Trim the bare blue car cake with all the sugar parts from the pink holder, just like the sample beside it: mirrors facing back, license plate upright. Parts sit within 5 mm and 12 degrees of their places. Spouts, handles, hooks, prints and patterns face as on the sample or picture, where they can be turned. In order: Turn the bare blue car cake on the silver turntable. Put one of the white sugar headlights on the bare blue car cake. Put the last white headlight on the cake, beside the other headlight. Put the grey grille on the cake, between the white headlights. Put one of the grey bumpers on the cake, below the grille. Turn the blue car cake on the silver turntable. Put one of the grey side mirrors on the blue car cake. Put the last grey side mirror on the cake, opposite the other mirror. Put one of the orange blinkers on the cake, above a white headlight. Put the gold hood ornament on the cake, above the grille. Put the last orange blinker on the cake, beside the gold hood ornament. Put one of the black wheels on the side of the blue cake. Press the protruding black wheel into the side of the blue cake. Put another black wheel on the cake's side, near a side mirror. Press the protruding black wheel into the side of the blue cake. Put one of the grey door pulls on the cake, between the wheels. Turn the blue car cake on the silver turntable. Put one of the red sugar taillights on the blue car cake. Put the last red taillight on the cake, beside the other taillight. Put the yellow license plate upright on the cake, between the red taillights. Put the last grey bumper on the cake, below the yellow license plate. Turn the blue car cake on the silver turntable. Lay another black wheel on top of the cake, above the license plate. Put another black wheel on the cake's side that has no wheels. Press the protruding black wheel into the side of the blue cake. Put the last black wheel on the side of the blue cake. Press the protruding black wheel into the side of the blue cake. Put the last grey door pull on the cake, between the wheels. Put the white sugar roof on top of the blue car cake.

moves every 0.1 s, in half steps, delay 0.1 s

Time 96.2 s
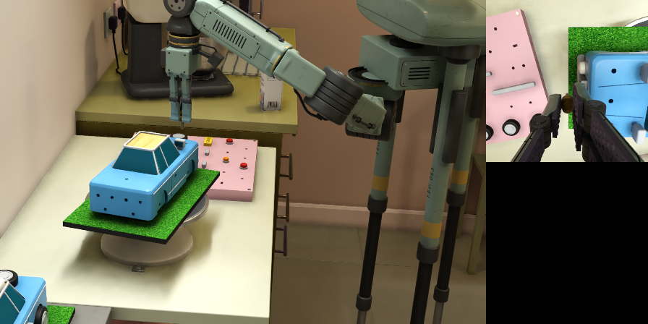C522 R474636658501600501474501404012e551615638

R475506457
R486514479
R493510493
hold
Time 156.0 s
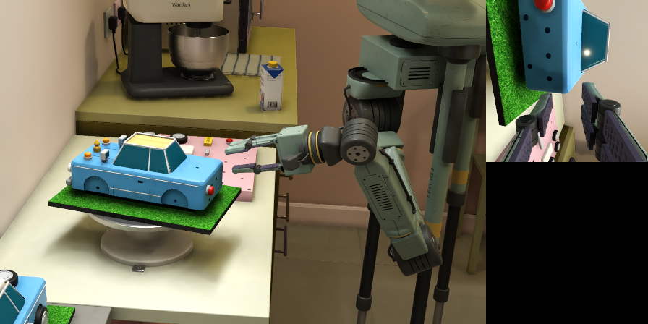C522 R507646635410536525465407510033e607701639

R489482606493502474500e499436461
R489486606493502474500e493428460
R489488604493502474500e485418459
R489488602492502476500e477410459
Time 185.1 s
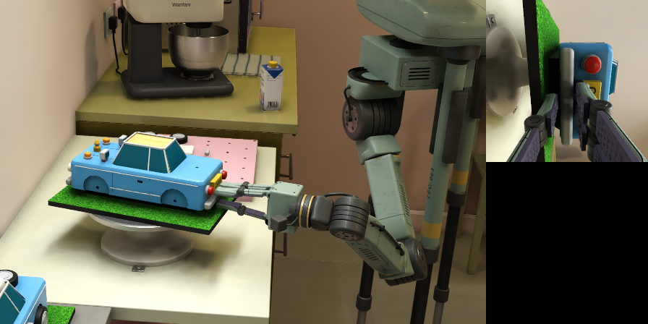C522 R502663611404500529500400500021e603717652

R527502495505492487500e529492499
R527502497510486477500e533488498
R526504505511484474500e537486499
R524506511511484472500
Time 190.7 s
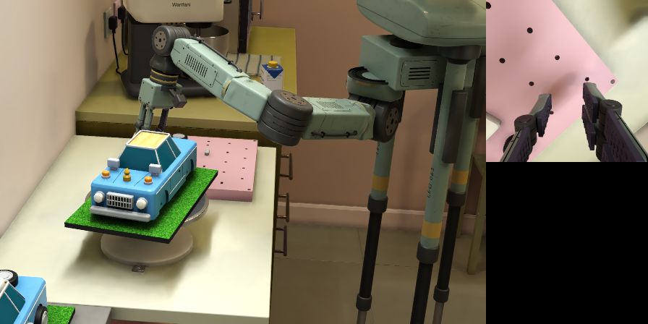C522 R452671709485599495424486436048e524632651

R477506604503524484500
R479514602503524484500
R481526592503520484500e447512578
R487542561504514489500e467520549
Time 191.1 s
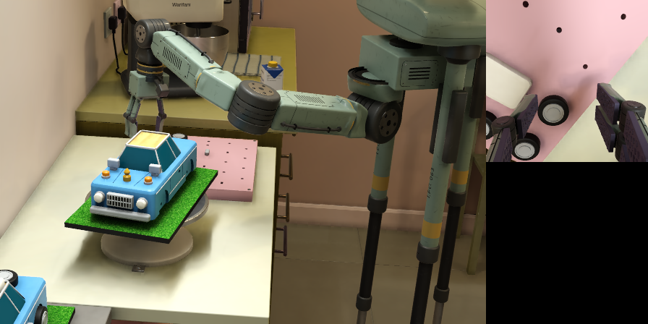C522 R448673729496600499414496449064e510634668

R496552524503508494500e485526516
R499546504
R500534500500502502500
R500516500
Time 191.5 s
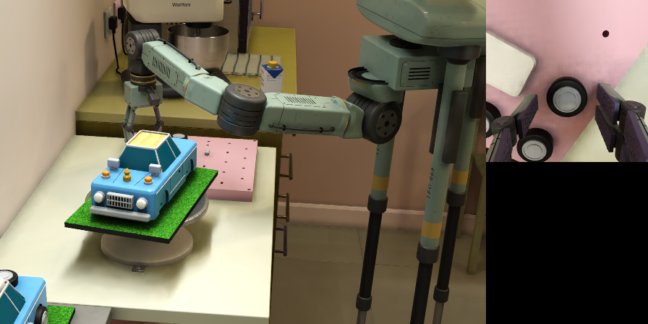C522 R447684734500600500411500454064e508639670

hold
hold
hold
hold
R500500500500500500460
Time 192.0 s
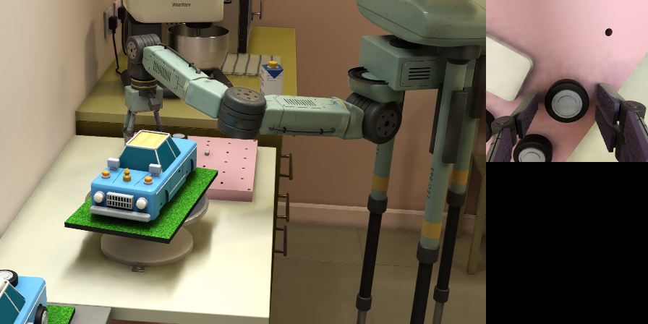C522 R447684734500600500411499454064e508639670

R500500500500500500460
R500500500500500500460
R500500500500500500460
R500500500500500500460
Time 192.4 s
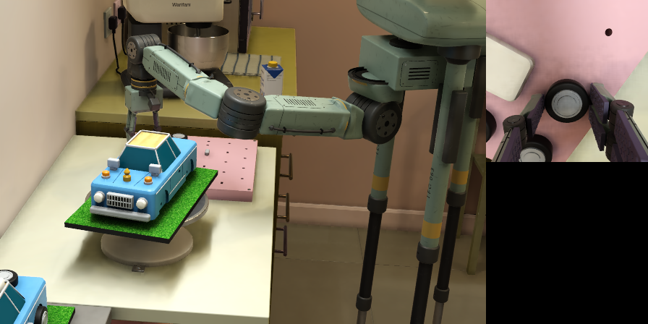C522 R447684734500600500411499454047e508639670

R500500500500500500490
R500500500500500500490
R500500500500500500490
R500492500
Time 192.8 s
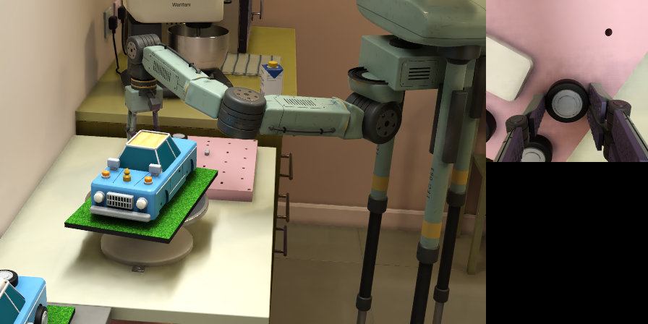C522 R447684734500600500411500454046e508639670

R500478500
R501462494500502500500
R505448483500506500500e509464496
R510442459500510500500e527444476
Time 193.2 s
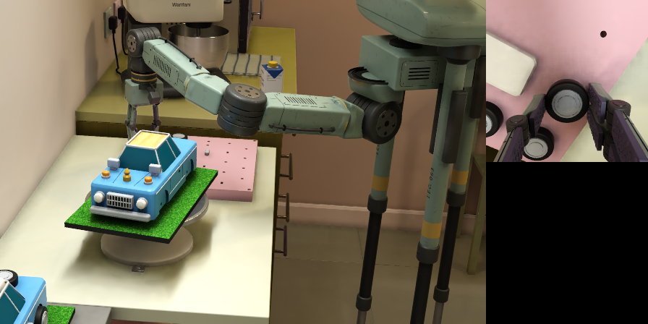C522 R447675732499600500410499457046e509635669

R516444434500516500500e538452458
R520446412500520498500e542470449
R521448408500522498500e544482447
R521448408500522498500e544484451
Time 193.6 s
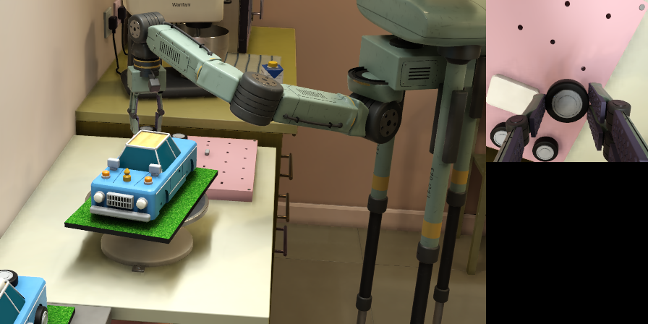C522 R451665716500600501405500469046e518627659

R521446408500522500500e543484457
R521446408498522500500e550468462
R523446411498520500500e553460467
R523444411500520500500e548466470
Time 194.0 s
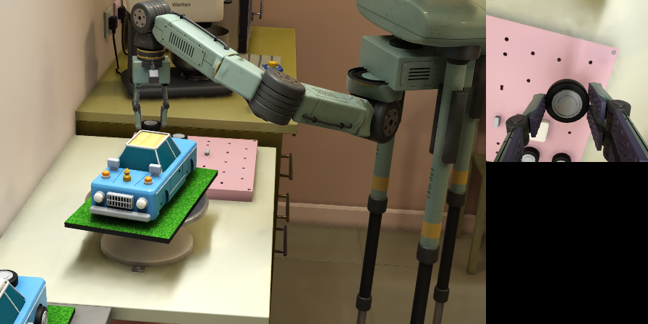C522 R456653696500600500401500485046e529621650

R521444410500522500500e541478475
R521448410498522498500e536484480
R521448408498522498500e534486482
R523452409500520500500e534486482
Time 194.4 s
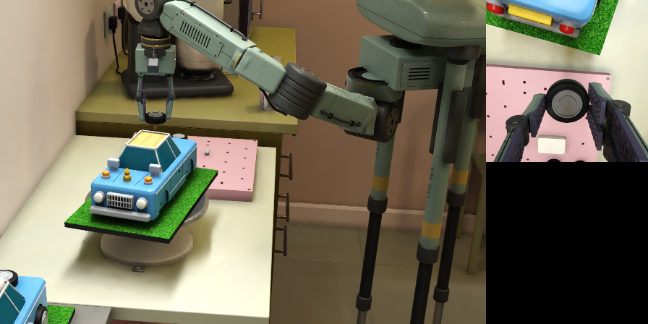C522 R461641675500600501400500502046e538617645

R523456409500520500500e535482486
R522464402498522500500e541478487
R521478406498520500500e537480488
R518496426498516500500e531492487
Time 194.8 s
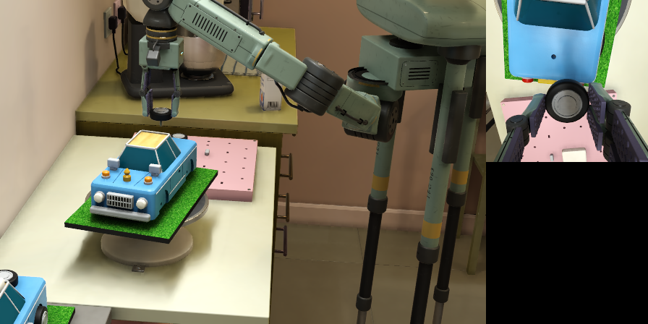C522 R466633655500600501401500517046e546613642

R511514453498512500500e521506486
R504518478e510510490
R501510494500502500500e505506495
R500502500
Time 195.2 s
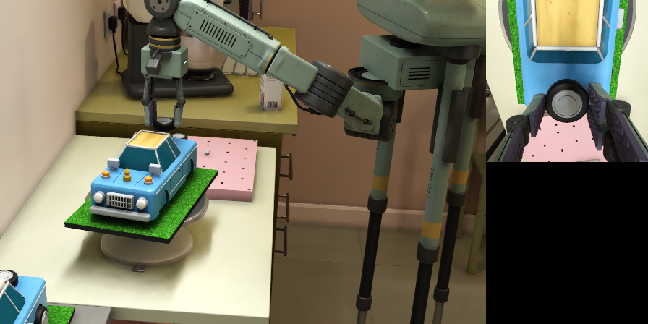C522 R468636648500600500403500523046e549614640

hold
hold
R500506500
R502512500
R502516500
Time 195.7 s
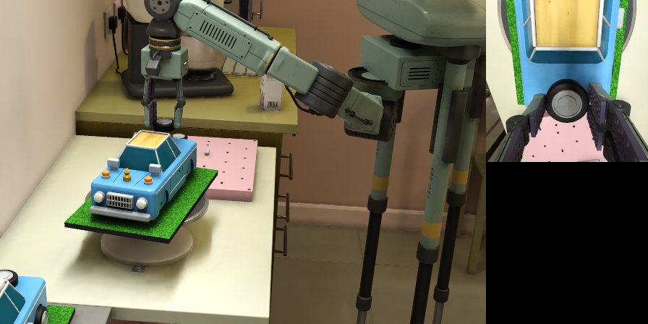C522 R468637648500600500403500523046e549615639

R500514500
R500516500
R500518500
R500520500
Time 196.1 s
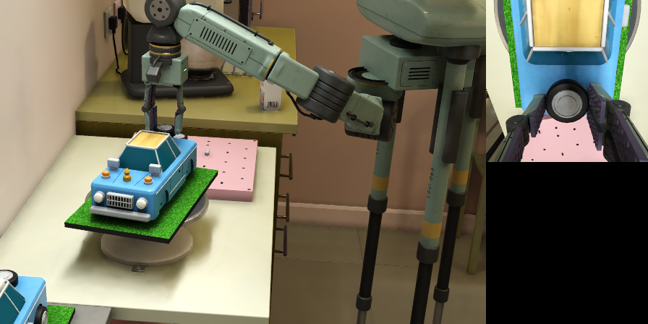C522 R468641648500600500403500523046e550617638

R500520500
R500518500
R500514500
R500512500
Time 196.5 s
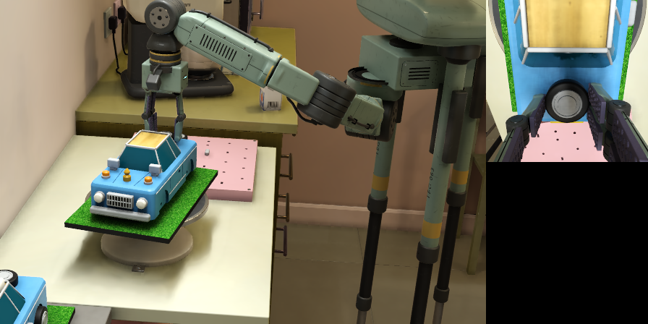C522 R468644648500600500403500523046e550619637

hold
hold
hold
R498504500
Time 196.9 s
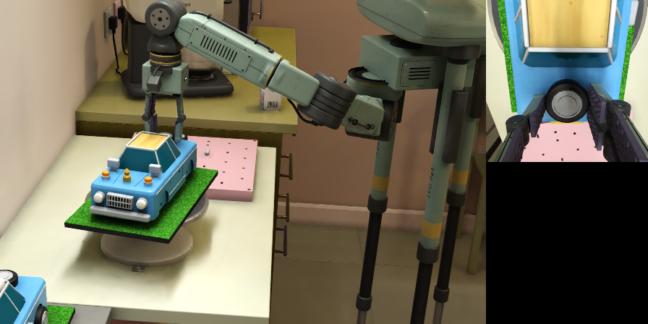C522 R468644648500600500403500523046e550619637

R498502500500500500510
R498502500500500500508
hold
hold
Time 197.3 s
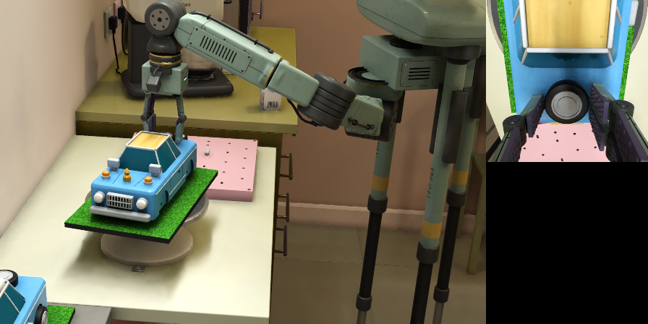C522 R468644648500600500403500523054e550619637

R500496500
R500482502e503484507
R500472510500500500510
R502476545500498500500
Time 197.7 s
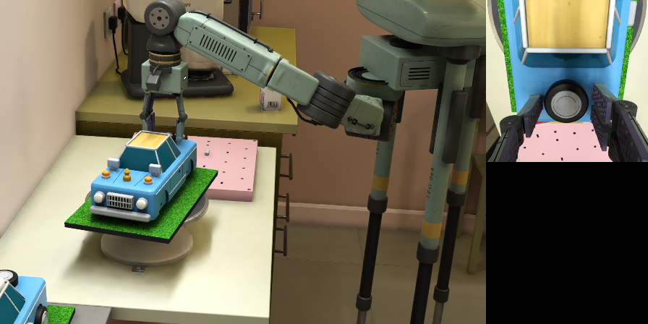C522 R468642649500600500403500523054e550617638

R501492582500496500500
R499512604500496500500e484494511
R500526608500496500500e481496513
R501534604500494500500e477502512
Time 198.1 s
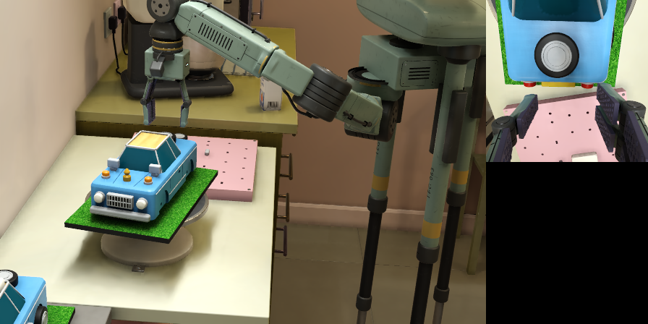C522 R468642667500600500402500520064e547615641

R499538606502494500500e471504515
R499538604502494498500e468504519
R501538606e463504522
R499538604502496500500e461504525
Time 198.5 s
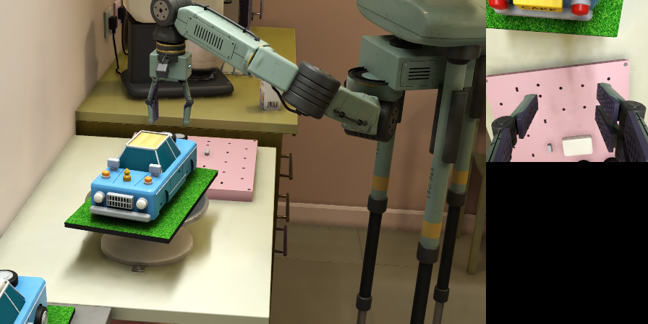C522 R468651693500600500401500516064e539616645

R501540604502494500500e458506529
R501540604500494500500e455504536
R499538604500494500500e454500542
R499538606502496500500e453502546
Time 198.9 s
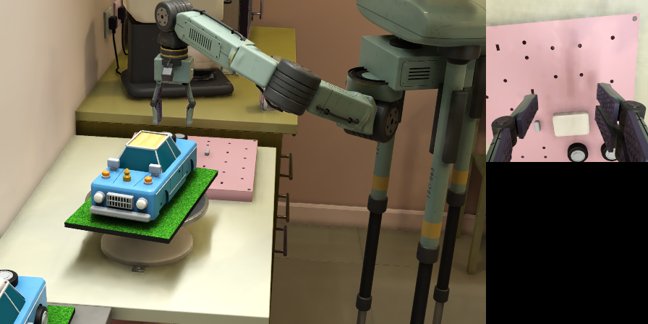C522 R468660716500600500401501511064e529616653

R501538606502496500500e452504550
R501538604502494500500e451506554
R501538604502494500500e450506560
R500542602500496502500e452510562
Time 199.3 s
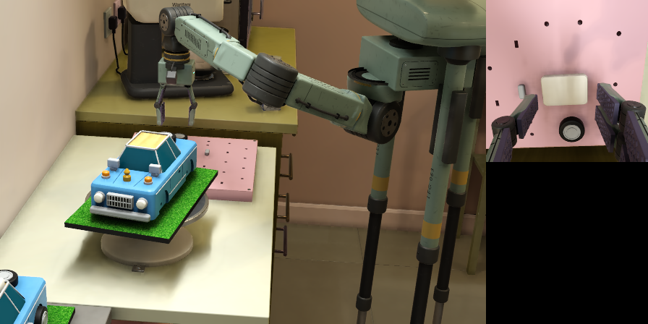C522 R468668739501600500400501507064e518617665

R499546593500496502500e450530560
R500554565502496500500e459550537
R500558535
R500548512
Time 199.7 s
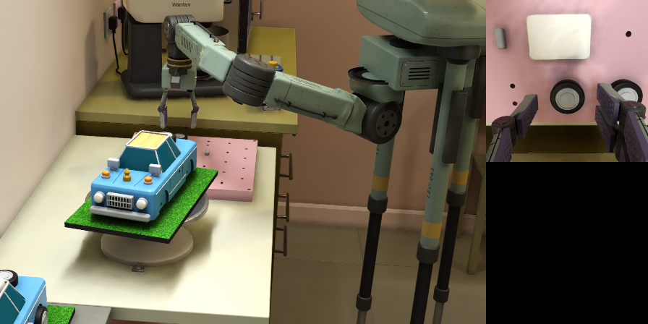C522 R467678753501600500400501505064e509625674

R500534502
R500518498
hold
hold
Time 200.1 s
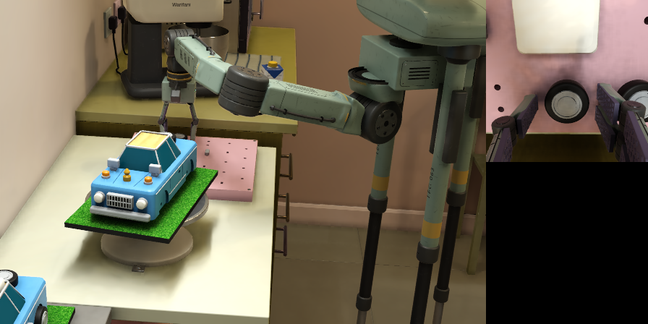C522 R467684754500600500400500505064e509628674

hold
R500500500500500500460
R500500500500500500460
R500500500500500500460
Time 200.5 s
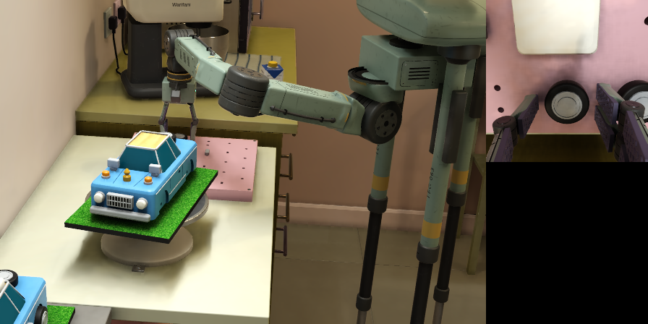C522 R467684754500600500400500505057e509628674

R500500500500500500460
R500500500500500500460
R500500500500500500490
R500500500500500500490
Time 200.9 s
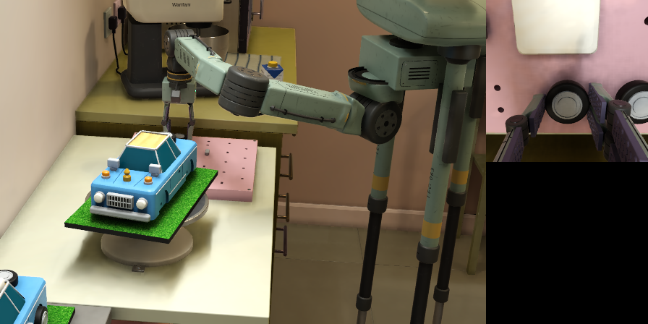C522 R467684754500600500400500505046e509628674

R500500500500500500490
R500498500
R500484500
R500468500
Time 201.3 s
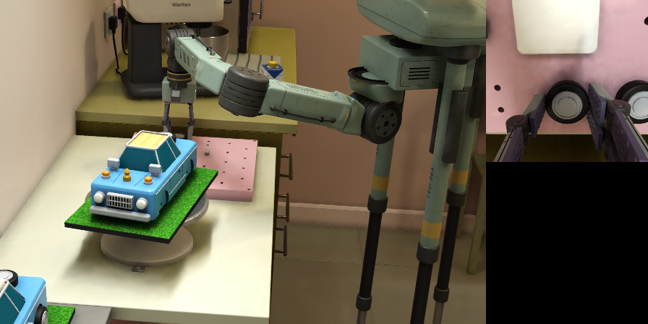C522 R467682754500600500400500505046e509627674

R505450497503496505500
R510434490509492508500e525468474
R526426468514490513500e548466440
R542428449519486518500e567478411
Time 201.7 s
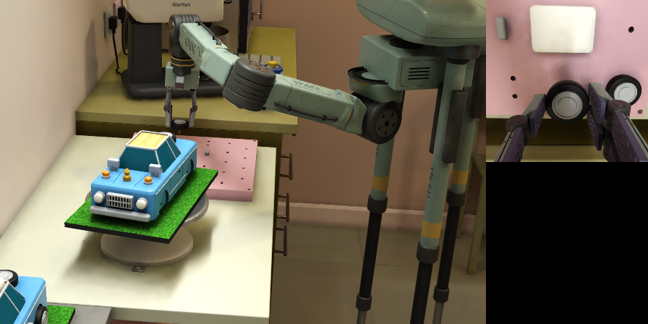C522 R470670751493600506400493500046e515621667

R551440432521484520500e585494394
R553454420521484518500e595510391
R551466412521486518500e607526392
R550472405521486518500e617544395
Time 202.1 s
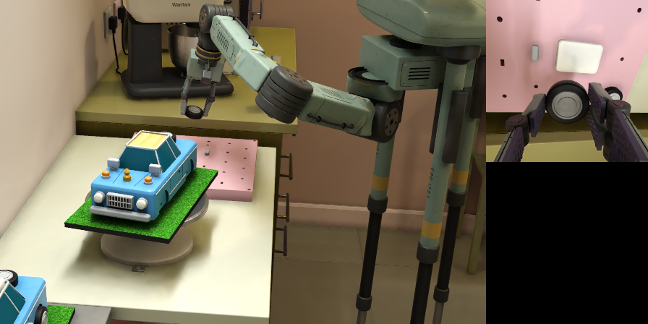C522 R483658732474594522404477484046e536623644

R544480404521484518500e618560410
R541486402521484518500e624576421
R537490399521486518500e628590436
R532492394521486518500e633600449
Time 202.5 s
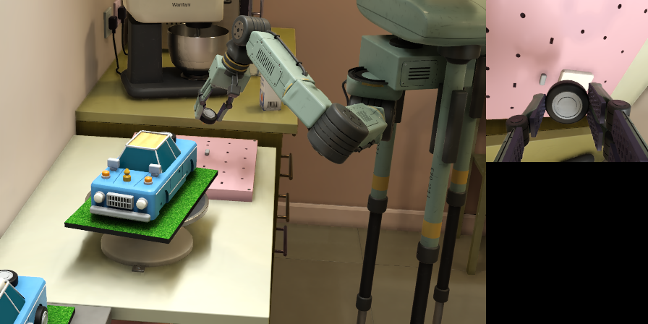C522 R491655713459586531410468471046e564639626

R528496391521484518500e630608467
R524500395519484520500e620610488
R520502394519484520500e611610504
R516504389521484520500e602614519
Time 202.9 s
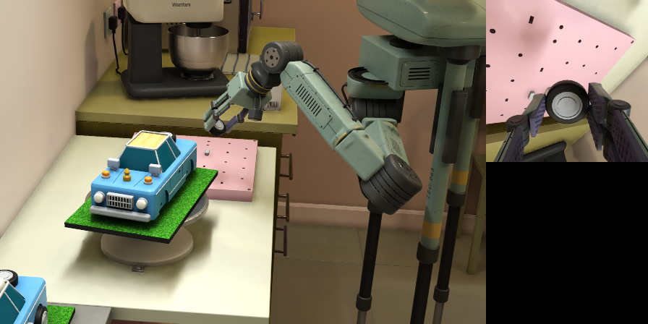C522 R497655689443573538420461455046e591663623

R512506390521484518500e582608529
R508506390521484518500e566600537
R504506391521484520500e552590540
R502508389521484520500e539582542
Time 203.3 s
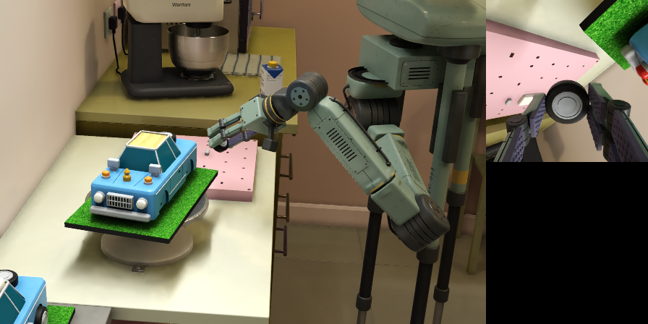C522 R500656662427554541434458438046e606686631

R500510390521484520500e525570539
R496510389521484520500e513562537
R492510391519484520500e502552531
R488510388521484520500e495542526
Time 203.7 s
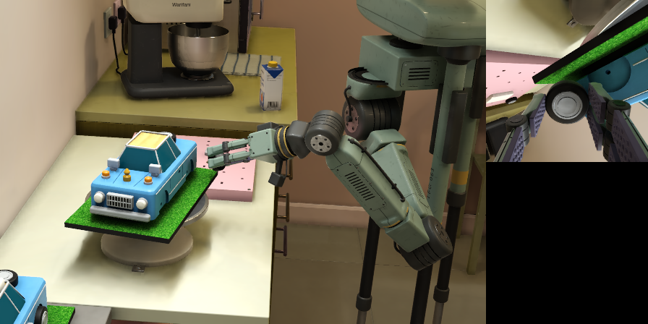C522 R499658638415536539448460425046e609700639

R485510394521484518500e488534520
R481508391521482520500e481528515
R477508392521482520500e476522510
R473506393521484520500e471514503
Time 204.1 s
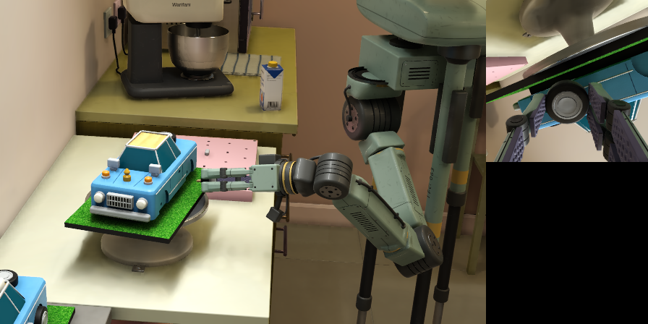C522 R495660614407516532464466413046e605706642

R468504400519484520500e468508498
R460504409519484518500e464504495
R460504440514488513500e468504498
R467502470508492510500e476504500
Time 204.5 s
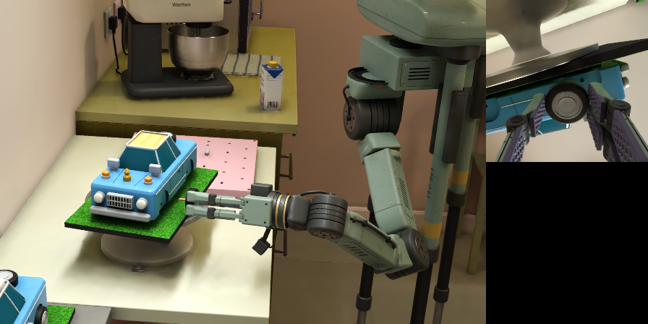C522 R488662598403503525475473407046e598706641

R479498490
R492498499502498502500
hold
hold
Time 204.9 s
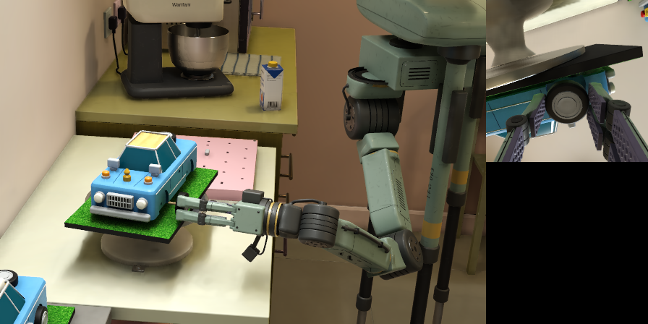C522 R486661596403500523478474406046e596707641

R493502503
R485504505
R482504507
R483504505
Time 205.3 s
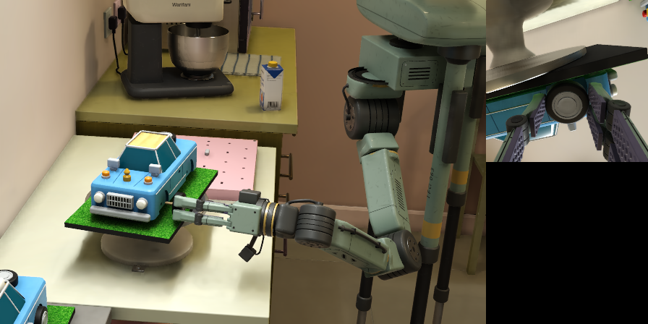C522 R483662597403500523478474406046e595707641

R485502503
R487500504
R489498504
R491498504
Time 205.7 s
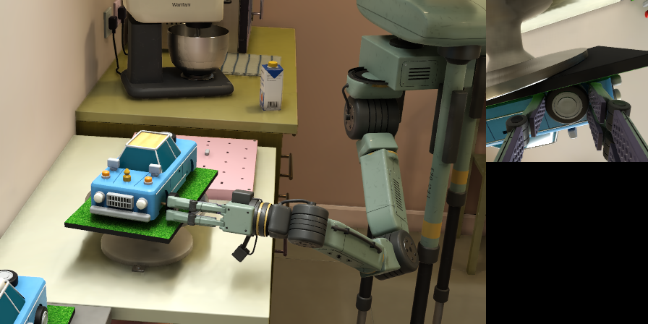C522 R481663597403500523478474406046e594707641

R493498503
hold
hold
hold
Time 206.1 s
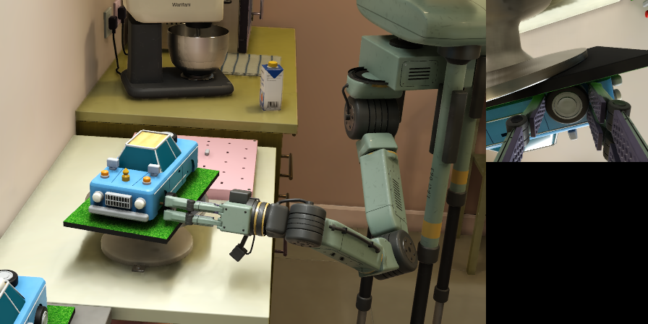C522 R480662597403500523478474406046e593707641

R498498502500502500500
R498500500500504500510
R498500500500504500508
hold
hold
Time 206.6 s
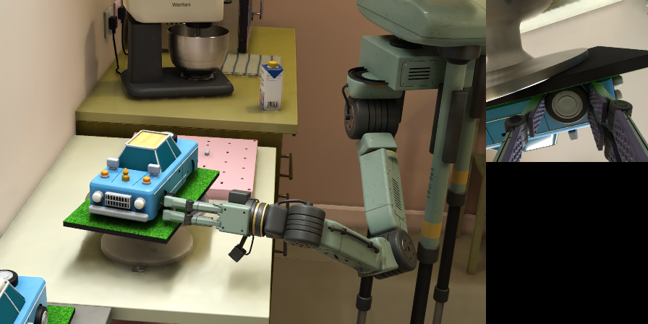C522 R479662597403500525476474406054e592706640

R502500498
R511500496
R520500493502502500500
R518498489509506498500
